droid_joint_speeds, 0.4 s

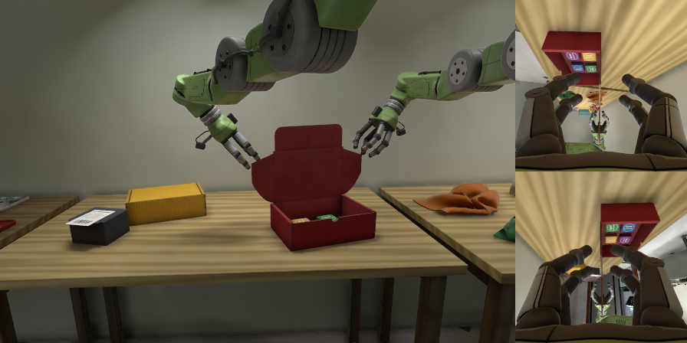R joints 14 35 37 21 81 -124 -146, 643 -183 231, 1 62 -79, -100 1 -1, 26, tips 19 -20 146, 18 22 147, -18 22 147, -18 -22 146. L joints 16 44 27 20 81 -125 -150, 650 209 229, -1 -62 -78, 100 -1 0, 60, tips 18 38 146, 18 -38 146, -18 -38 146, -18 38 146. Torso joints 783. Base. Camera -239 434 402, 94 -27 -23, -28 -96 -3

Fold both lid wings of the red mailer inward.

[-0.03, -0.01, -0.06, 0.03, -0.05, 0.08, -0.04, 0.90, 0.000, 0.017, 0.001, 0.000, -0.014, 0.000, 0.000, -0.014, 0.000, 0.000, 0.014, 0.000, -0.03, -0.01, -0.06, 0.03, -0.04, 0.07, -0.04, 0.64, 0.000, -0.014, 0.000, 0.000, 0.013, 0.000, 0.000, 0.013, 0.000, 0.000, -0.013, 0.000, 0.000, 0.000, 0.000, 0.000]
